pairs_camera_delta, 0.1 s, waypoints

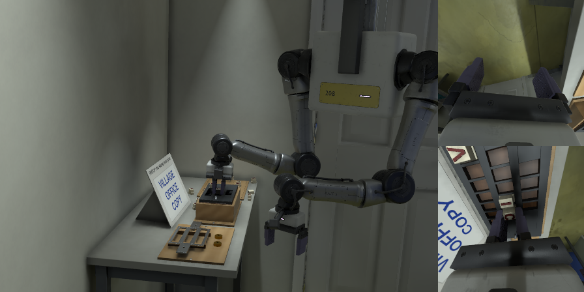R -1 163 1837, -6 96 27, 99 10 -12, 19. L 193 288 1436, -3 98 19, -79 -15 60, 94. Base. Camera 612, 3 -98 -19

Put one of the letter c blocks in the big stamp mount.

R: position x=-1 y=+4 z=+3 rotation rx=-4.3 ry=+0.1 rz=-1.5 grip=-19 | L: position x=+0 y=-1 z=-1 | base forward=+0 left=+0 turn_left=+0.0
